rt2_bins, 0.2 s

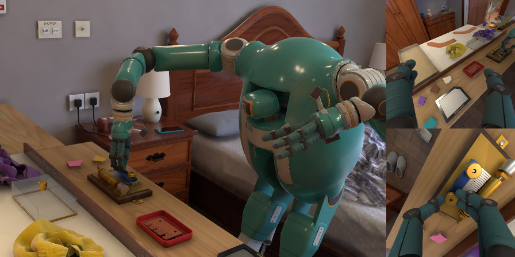R 487 -249 62, 0 1 -100, 79 61 1, 20, tips 0 -19 146, 12 17 147, -12 18 147. L 445 309 307, 76 -50 -41, -61 -78 -17, 126, tips 0 75 145, 12 -74 147, -12 -74 147. Base. Camera 1176 919 630, -61 -73 -31, -78 62 7

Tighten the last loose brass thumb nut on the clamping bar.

0 128 128 128 128 128 128 248 128 124 127 128 127 128 128 126 128 128 128 128 128 128 128 0 128 128 128 128 128 128 128 128 128 128 128 128
